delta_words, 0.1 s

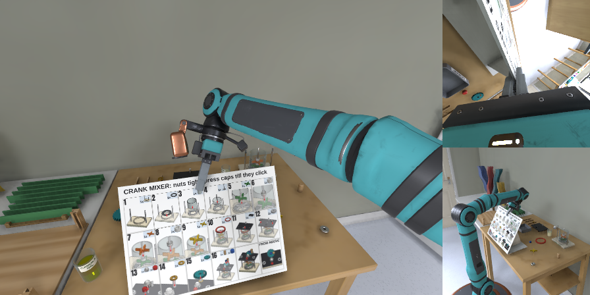R -59 339 424, -26 81 -53, 19 -50 -85, 3. Base. Camera 1393, 0 47 88, 100 1 0

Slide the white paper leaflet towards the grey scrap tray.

R left 24 down 7 away 4 tipnear 1 ccw 1 close 3 B500500500
